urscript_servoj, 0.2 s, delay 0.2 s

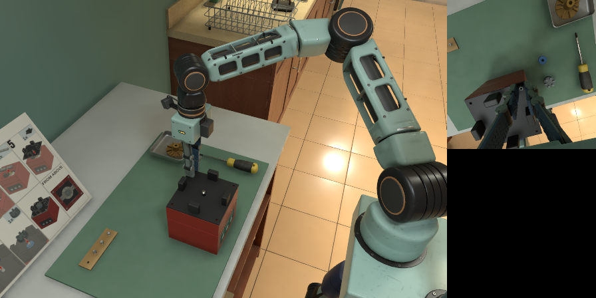R joints 56 62 81 101 -63 77 -138, 523 -53 164, 0 0 -100, -5 -100 0, 16. Torso joints 430. Base. Camera 223 575 855, 24 -70 -67, -93 -36 5
servoj([0.9787, 1.0833, 1.4078, 1.7564, -1.1041, 1.3402, -2.4069])
rq_move(226)
set_torso([0.430])
set_base([0.000, 0.000, 0.0000])

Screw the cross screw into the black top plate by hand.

servoj([0.9771, 1.0641, 1.3909, 1.7600, -1.0886, 1.3185, -2.2852])
rq_move(253)
